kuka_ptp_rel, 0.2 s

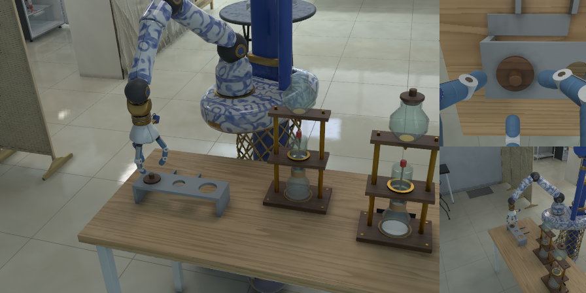R joints 14 44 26 97 -25 45 -58, 550 41 135, 0 0 -100, 14 99 0, 63, tips 0 -40 146, 34 19 147, -34 20 146. Torso joints 509. Base. Camera 1404 1160 957, -64 -60 -49, -66 75 -7

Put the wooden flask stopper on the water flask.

PTP_REL {A1 -0.44, A2 0.76, A3 -0.42, A4 0.11, A5 -0.38, A6 -0.88, A7 0.45}
GRIP(57.9)
SET_thumb({thumb_x 0.0, thumb_y 4.0, thumb_z 0.0})
SET_index({index_x -3.8, index_y -1.1, index_z 0.1})
SET_middle({middle_x 3.0, middle_y -1.5, middle_z 0.1})
